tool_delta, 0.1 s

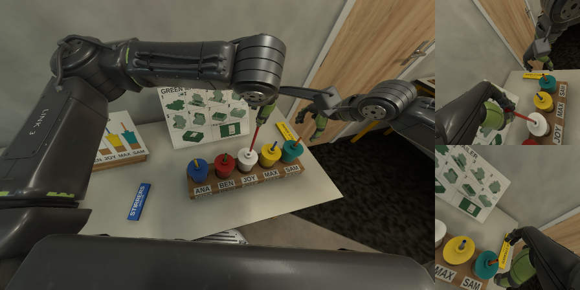R 316 387 351, 0 100 -1, -16 1 99, 71, tips 15 4 125, 24 90 126, 7 89 125, -10 40 66, -21 39 60. L 121 289 297, 3 100 6, -46 7 -88, 0, tips 16 -37 124, 24 -51 126, 7 -53 126, -10 -41 59, -22 -41 53. Base. Head 3 54. Camera 631, 0 81 59, 100 0 0

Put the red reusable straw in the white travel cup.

R500500500500500500499t500500500i500500500m500500500r500500500l500500500 L499500502500500500499t500495499i500501500m499504499r500501500l500500500 B500500500
